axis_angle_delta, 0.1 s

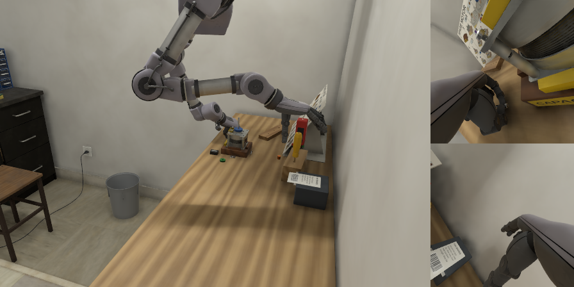R 323 -291 287, 35 -8 -93, 93 13 34, 96, tips 15 -12 123, 26 105 124, 5 106 125, -16 106 122, -40 102 103. L 117 310 3, 3 34 -94, -94 -30 -14, 0, tips 14 -40 107, 21 -51 109, 5 -44 65, -12 -41 58, -27 -39 53. Base. Camera 88 -1221 658, -4 91 -41, 100 5 3

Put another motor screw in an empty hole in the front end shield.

right position: 0.0 0.0 0.0
left position: -0.1 0.0 0.7; gripper: 0.0; thumb: 0.3 -0.3 -0.2; index: 0.0 0.4 -0.3; middle: 0.0 -0.1 -0.2; ring: 0.0 -0.1 -0.2; little: 0.0 -0.1 -0.2
